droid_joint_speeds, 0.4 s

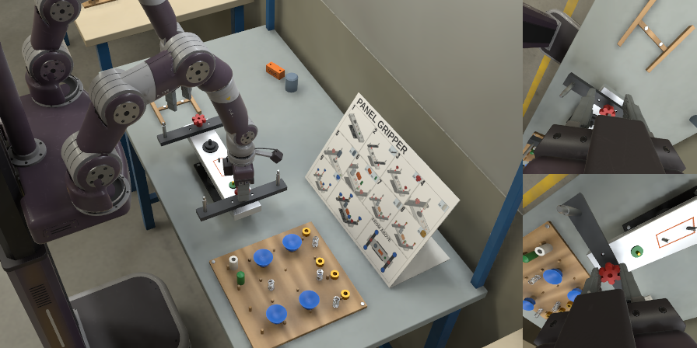R joints -3 30 35 98 0 18 -161, 412 -169 110, 0 0 -100, 29 96 0, 36. L joints -1 21 34 108 0 18 118, 379 185 149, -1 0 -100, 89 46 -1, 52. Torso joints 815. Base. Camera -43 -1218 1448, 29 60 -74, 90 -44 0

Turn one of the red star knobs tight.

[0.00, 0.06, -0.11, 0.07, 0.00, -0.03, 0.00, 0.72, -0.26, 0.15, 0.00, -0.29, -0.03, 0.15, 0.99, 0.45, 0.001, 0.000, 0.000, 0.000]
